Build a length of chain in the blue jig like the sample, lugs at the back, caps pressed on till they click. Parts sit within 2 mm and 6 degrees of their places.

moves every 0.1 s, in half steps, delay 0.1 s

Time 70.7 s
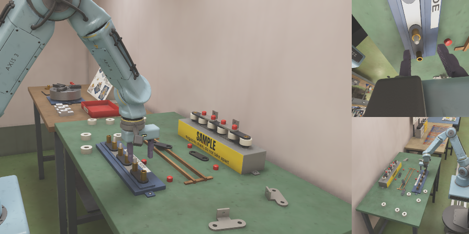C516 R469597466500600501587499549051e433487421

R467492596
R467498599
R467500596
R466500598
R466502598
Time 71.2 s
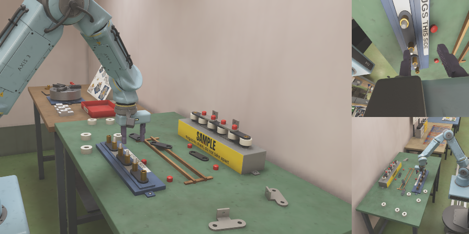C516 R461594492500600500587500549051e434490435

R466502598
R467500596
R466500598
R467502596
R468502595
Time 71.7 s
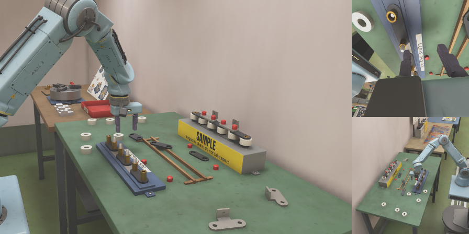C516 R452594519500600500587500549051e435497453

R468504595
R468510595
R469520584501500503500
R477530567
R487542541500500500500
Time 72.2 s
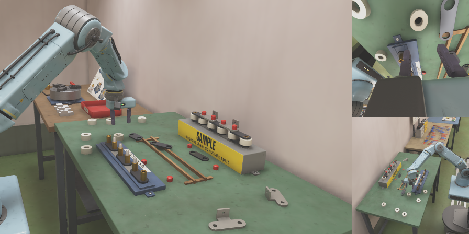C516 R443597544500600500587500549051e432508472

R493548519
R497540505e512522512
R500526500
R503512499
R500504500
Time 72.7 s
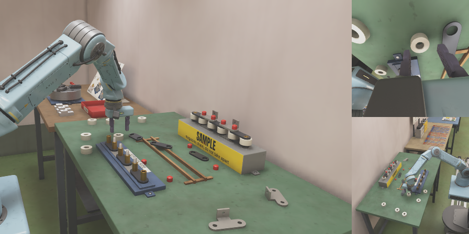C516 R441607550500600500587500549051e434516479

hold
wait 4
R498508499
R498516499
R500524500
R500528500
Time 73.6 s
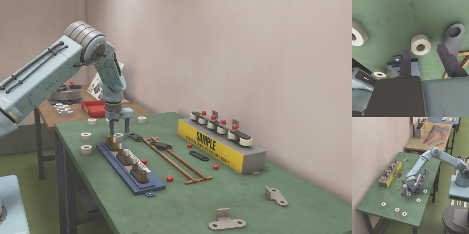C516 R440609550500600500587500549051e434517479

R500524500
R500516500
hold
R500502500
R500500500500500500460
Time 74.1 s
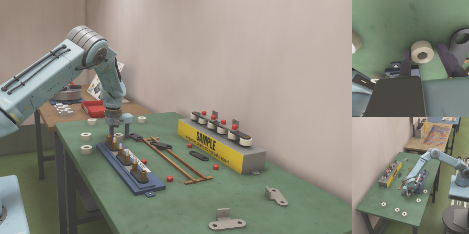C516 R440615550500600500587500549051e435519481

R500500500500500500460
R500500500500500500460
R500500500500500500460
R500500500500500500490
R500500500500500500490
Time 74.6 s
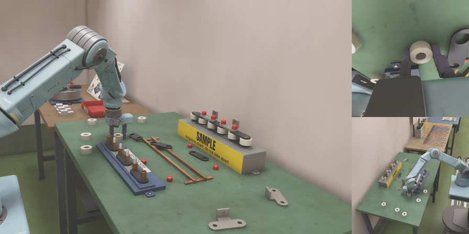C516 R440615550500600500587500549039e435519481

R500500500500500500490
hold
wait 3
R500488500
R499476497
R498460480
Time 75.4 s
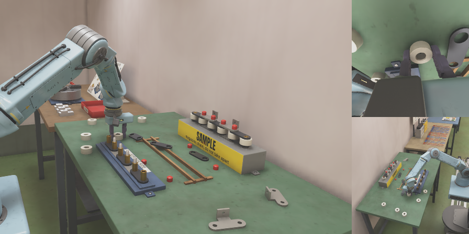C516 R440613550500600500587500549039e434519481

R495448462
R491442441
R488446426
R488456421
R490468429
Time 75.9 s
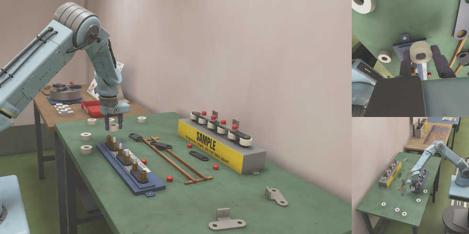C516 R438599535500600501587500549039e432505469

R491486444
R494504459
R499514478
R500518493
R498512499
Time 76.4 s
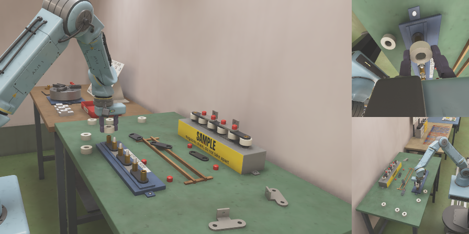C516 R437598524500600500587500549039e430497459

hold
hold
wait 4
R502502501
R502506501501500498500
R502510501
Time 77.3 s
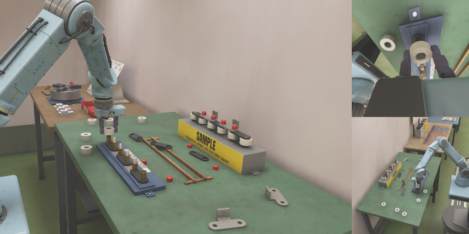C516 R437599524500600500587500549039e430498459

R500510500
R500510500
R500510500
R500510500
R500510500
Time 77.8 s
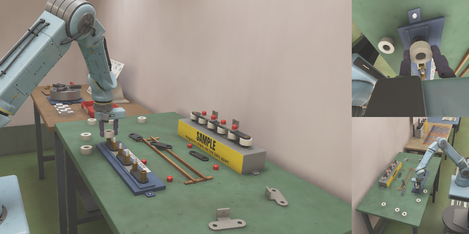C516 R437602524500600501587499549039e431499461

R500512500
R500512500
R500510500
R500510500
R500510500
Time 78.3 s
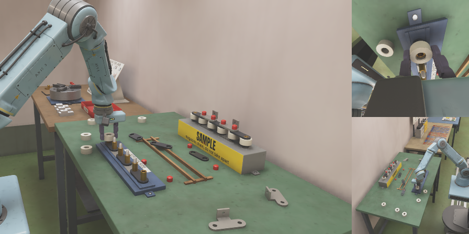C516 R437605524500600501587499549039e432500462

R500510500
R500510500
R502510501
R500506500
R500502500
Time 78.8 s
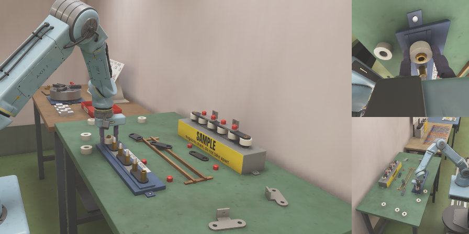C516 R437608524500600500587499549039e432501463

R500502500
hold
hold
R500502500500500500515
R500502500500500500509
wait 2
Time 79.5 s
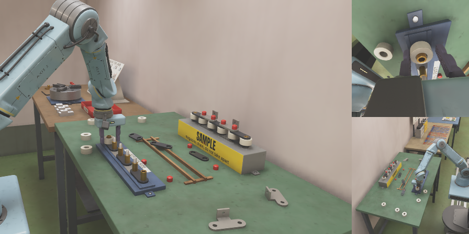C516 R437608524500600501587499549048e432501463

R500500500
R497498498
R495492497
R497482498
R497470501
R495456504
R484458516500500500503
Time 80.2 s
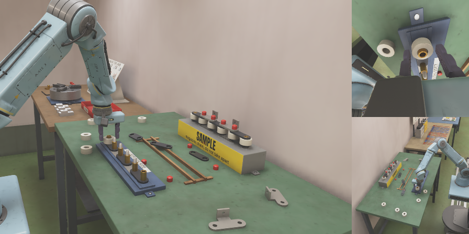C516 R436604524500600501587499549048e431499462

R466470531e485496510
R445488546
R430502561
R424514567
R427522566499500502500
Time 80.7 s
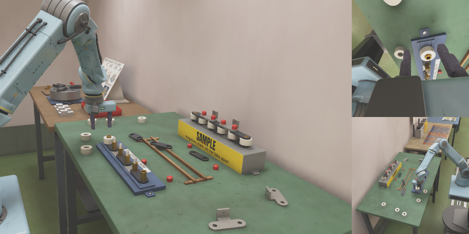C516 R425598534501600501587499549051e425499467

R438526554
R452532542
R470530527
R486524512
R494518503
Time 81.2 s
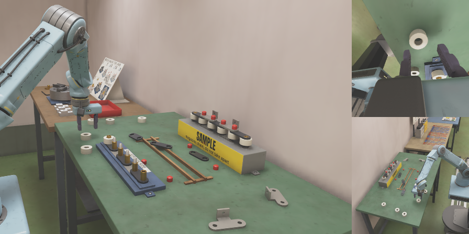C516 R410605547500600500587500549051e419507481

hold
hold
hold
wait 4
R502508501
R502516501
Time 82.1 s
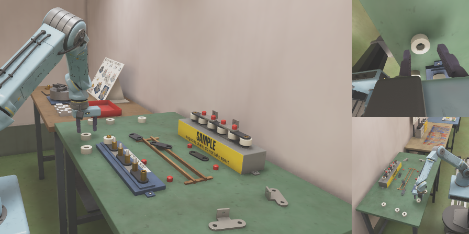C516 R409608547500600500587500549051e419508482

R500524500
R499526497
R500522500
R500516500
hold
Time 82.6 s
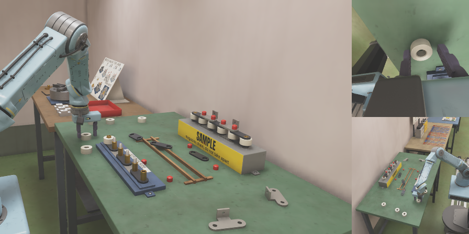C516 R409613547500600500587500549051e420511484

R500502500
hold
R500500500500500500460
R500500500500500500460
R500500500500500500460
R500500500500500500460
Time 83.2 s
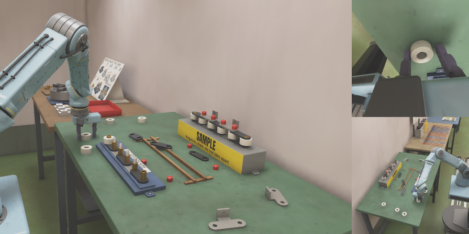C516 R409614547500600500587500549043e420512484

R500500500500500500490
R500500500500500500490
R500500500500500500490
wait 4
R500490500
R505478496
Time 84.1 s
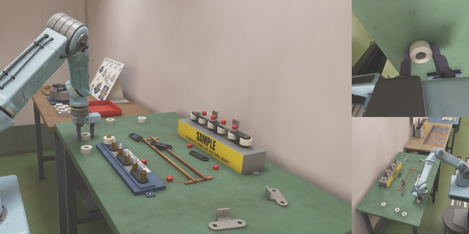C516 R409614547500600500587500549039e420512484

R516466484
R531458467
R545456452
R558456441
R564462435e528464433
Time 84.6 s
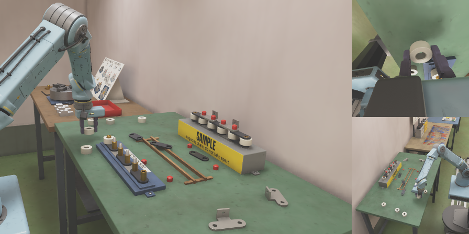C516 R415605541500600500587500549039e422504476

R563466433e527466430
R563468433
R562470434
R564474435
R559480439
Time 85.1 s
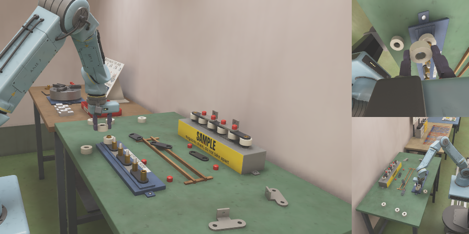C516 R433595523500600500587500549039e428495457

R547492451
R536504463
R522512478
R510514492
R501510498
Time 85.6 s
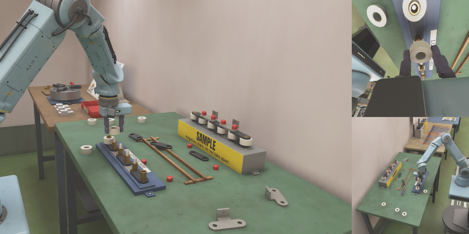C516 R444594511499600500587500549039e431492448

hold
hold
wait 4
R500502500
R500506500501500498500
R501508498
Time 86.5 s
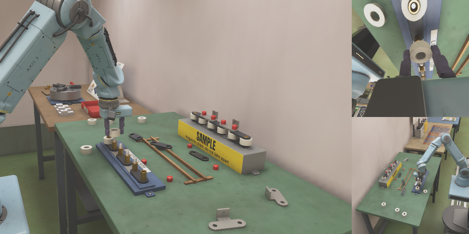C516 R444596510500600500587500549039e431492448

R501510498
R500510500
R500510500
R500510500
R500512500
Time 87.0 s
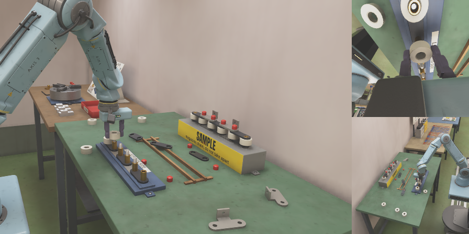C516 R444598510500600501587499549039e432493449

R500510500
R500510500
R500510500
R500510500
R500510500
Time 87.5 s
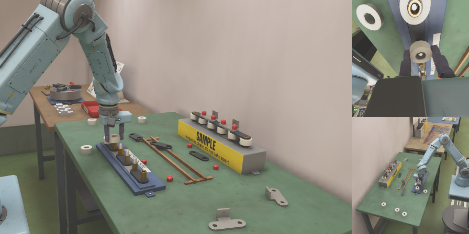C516 R444601510500600501587499549039e433495450

R500510500
R500510500
R500510500
R500512500
R500510500
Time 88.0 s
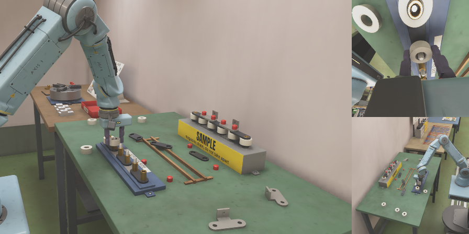C516 R444604510500600501587499549039e434496452

R500510500
R500510500
R500510500
R500510500
R500508500
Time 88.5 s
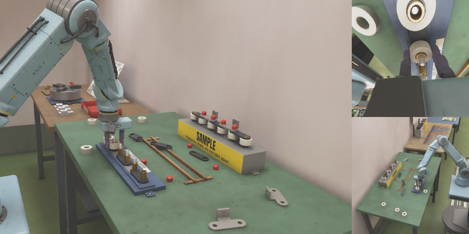C516 R444607510500600501587499549039e435497453

hold
hold
R501502498500500500515
R501502498500500500509
hold
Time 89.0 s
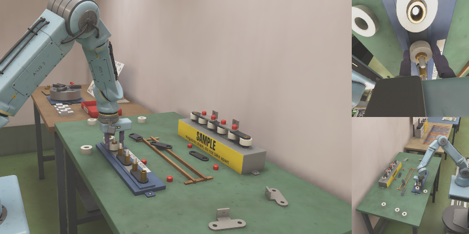C516 R444608510500600501587499549041e435497453

hold
R499498502
R496498500
R495492497
R497482498
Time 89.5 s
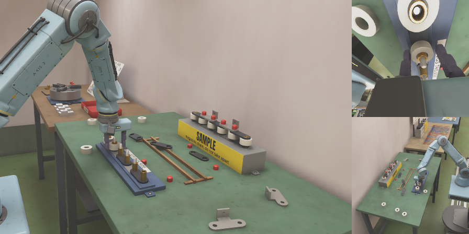C516 R444608510500600501587499549048e435497453

R500466500500498500500
R497452501500494500500
R488454500500486500503
R478468501500478500500
R471486502500470500500
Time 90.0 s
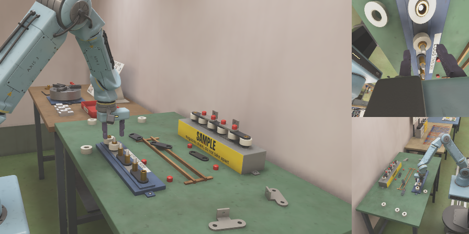C516 R442597510501600501583499555051e431493449

R464496502500466500500
R460502502500464500500
R457508502499464502500
R459512503500464500500
R460514502498464499500
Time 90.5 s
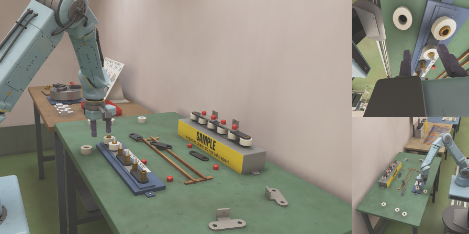C516 R432597510500600501561500579051e429491449

R462516501498464499500e507510511
R466520503500466500500e511512513
R474524501500470500500e507512516
R480528502500474500500e508514518
R490528501500482500500e509514517
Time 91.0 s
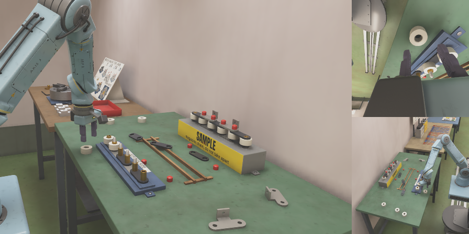C516 R422603511500600500533500595051e430494453

R496524500e507512516
R497516501e504508509
R500508500e502504504
hold
hold
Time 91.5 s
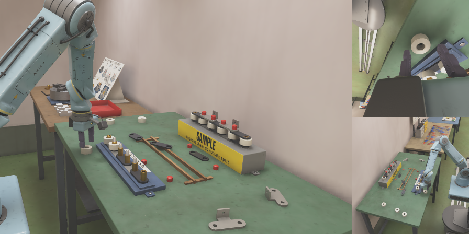C516 R422608511500600500528500596051e432497456

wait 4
R499508502
R499516502
R499522502499500502500
R499526502
R500522500
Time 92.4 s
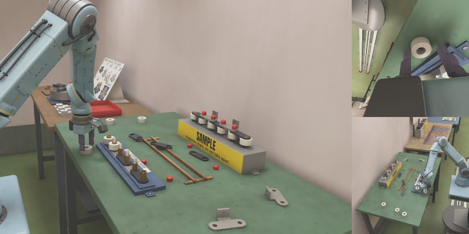C516 R421611511500600500528500596051e433498458

R500516500
R500508500
hold
hold
R500498500500500500460
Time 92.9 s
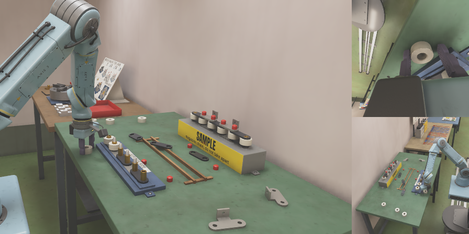C516 R421614511500600500528500596051e434500460

R500500500500500500460
R500500500500500500460
R500500500500500500460
R500500500500500500490
R500500500500500500490
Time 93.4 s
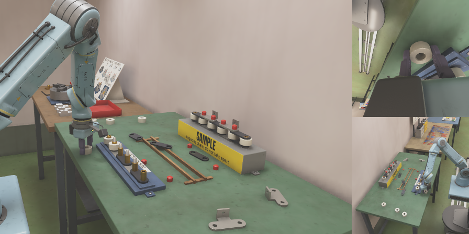C516 R421614511500600500528500596038e434500460

R500500500500500500490
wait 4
R500488500
R501472498
R508456495500508500500
R518448492500520500500
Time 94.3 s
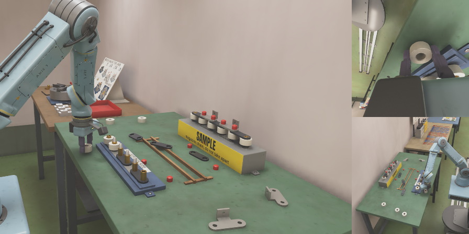C516 R421611511500600500528500596038e433499458

R531448486500528500500
R540454479500534500500
R546460476500536500500
R549464476500538500500
R551468477500538500500
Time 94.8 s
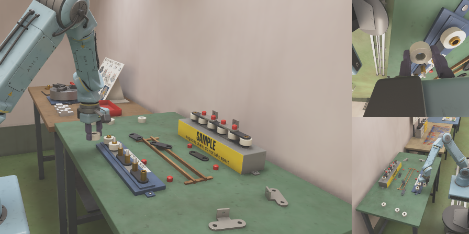C516 R430598507500600500552500585038e430491447

R552470475500536500500
R553472473500536500500
R553476473499536502500
R548482477500532500500
R542494480500526500500
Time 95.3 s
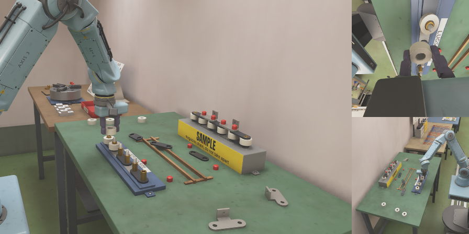C516 R445590500499600500579500562038e429487438

R529512487500518500500
R519526491500510500500
R509530496
R503522499500502500500
R500512500
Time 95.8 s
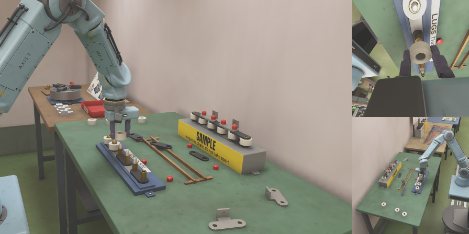C516 R452594496499600501587500549038e432489437

R500504500
hold
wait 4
R500502500
R500506500
R500510500501500498500
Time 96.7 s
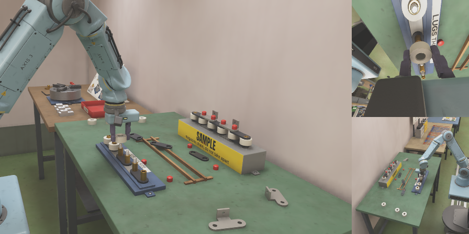C516 R452596496499600500587500549038e432490438

R501510498
R501510498
R502510501
R499512502
R499510502
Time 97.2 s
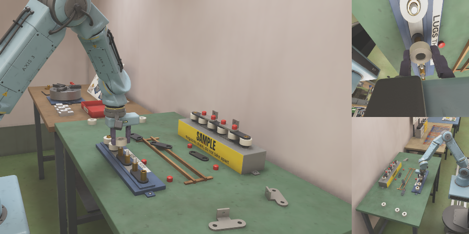C516 R452598496500600501587499549038e433491439

R500510500
R501510498
R500512500
R500512500
R500510500
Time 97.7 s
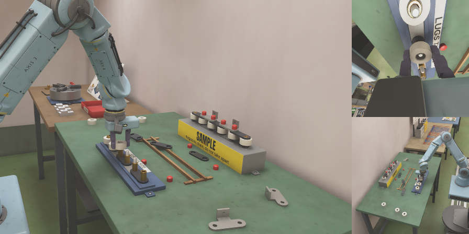C516 R452602496500600501587500549038e435492441

R500510500
R500510500
R500510500
R500510500
R500512500
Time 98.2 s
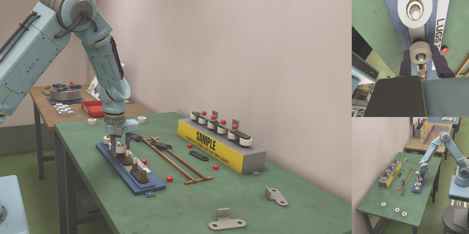C516 R452604496500600501587499549038e436493442

R500512500
R500510500
R500508500
R500510500
R500508500
